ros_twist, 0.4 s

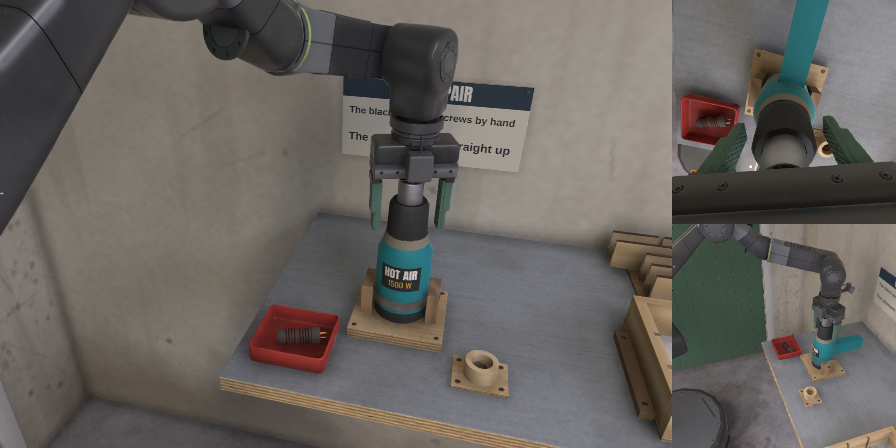R 550 -509 177, 0 0 -100, -3 -100 0, 81. Camera -99 -324 539, 87 -11 -49, -12 -99 1

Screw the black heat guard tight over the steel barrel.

twist: {linear: {x: -0.001, y: 0.001, z: 0.043}, angular: {x: 0.00, y: 0.00, z: 0.00}}
gripper: {position: 0.090}
